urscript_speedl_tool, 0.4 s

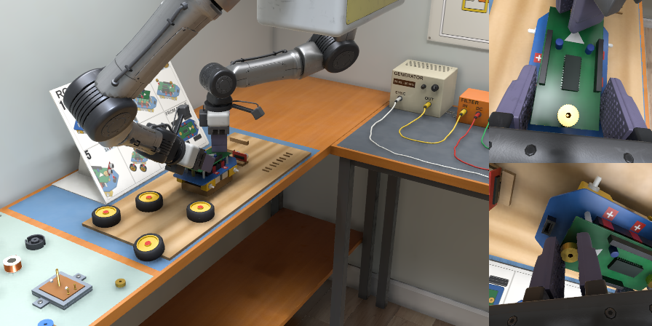R -69 725 1578, 0 100 0, 2 0 -100, 16. L -121 731 1503, 47 58 67, 82 0 -57, 63. Base. Camera 1672, 0 44 90, 100 1 0

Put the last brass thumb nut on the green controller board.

speedl(in_tool([0.000, 0.000, 0.000, 0.00, 0.00, 2.04]), a=5) # right
rq_move(236) # right
speedl(in_tool([0.000, 0.000, 0.000, 0.00, 0.00, 0.00]), a=5) # left
rq_move(124) # left
set_base([0.000, 0.000, 0.000])
